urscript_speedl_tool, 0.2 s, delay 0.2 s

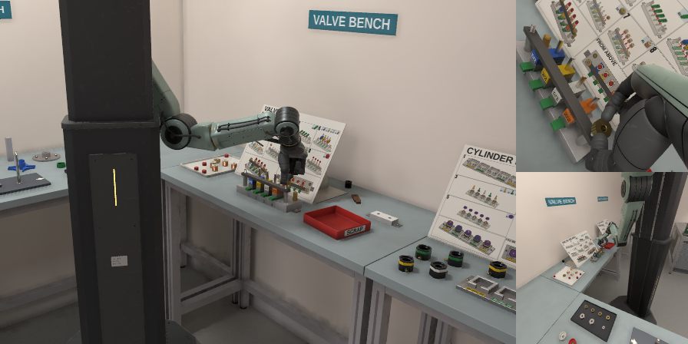R 113 574 1645, -1 100 -2, 32 3 95, 10, tips 22 35 129, 24 75 131, 8 54 76, -14 52 67. Base. Camera 666, 1 31 95, 100 -3 0

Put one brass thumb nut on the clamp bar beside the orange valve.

speedl(in_tool([-0.003, -0.001, 0.023, 0.00, 0.00, 0.00]), a=5)
rq_move(255)
set_thumb([0.000, 0.000, 0.000])
set_index([0.000, 0.000, 0.000])
set_middle([0.000, 0.000, 0.000])
set_ring([0.000, 0.000, 0.000])
set_base([0.000, 0.000, 0.00])
